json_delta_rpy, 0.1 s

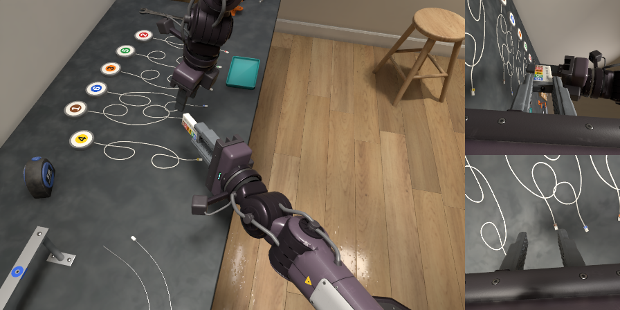R 610 -438 94, 28 -7 -96, -37 -93 -4, 40. L 560 -301 132, 61 -79 -6, -17 -21 96, 25. Camera 485 140 649, 2 -61 -79, -100 -7 4

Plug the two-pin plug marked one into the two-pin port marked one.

{"right": {"position": {"x": 2.8, "y": -6.1, "z": -13.9}, "rotation": {"roll": -0.3, "pitch": 0.6, "yaw": 3.1}}, "left": {"position": {"x": 0.6, "y": -0.1, "z": -0.2}, "rotation": {"roll": -6.6, "pitch": 8.6, "yaw": 0.2}, "grip": 0.00}}
